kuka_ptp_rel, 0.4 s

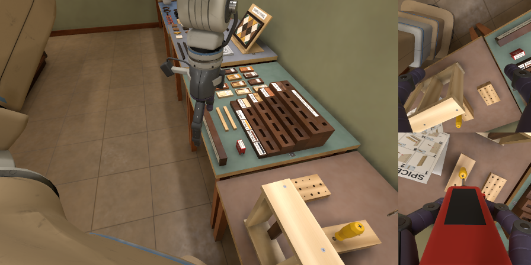R joints 133 21 -125 92 -70 39 91, 417 -232 439, 0 2 -100, 42 91 2, 34, tips 0 -27 145, 0 24 146. L joints 123 25 -102 107 -83 29 7, 361 195 422, 0 -1 -100, 96 28 -1, 100, tips 0 59 146, 0 -58 146. Torso joints 651. Base. Camera 84 41 739, 57 35 -74, 52 -86 0

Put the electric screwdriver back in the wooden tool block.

R: PTP_REL {A1 -11.47, A2 1.81, A3 -2.92, A4 -9.20, A5 2.61, A6 -7.70, A7 6.87}
R: GRIP(19.4)
L: PTP_REL {A1 0.04, A2 0.09, A3 0.08, A4 0.23, A5 0.00, A6 0.00, A7 0.16}
L: GRIP(99.9)
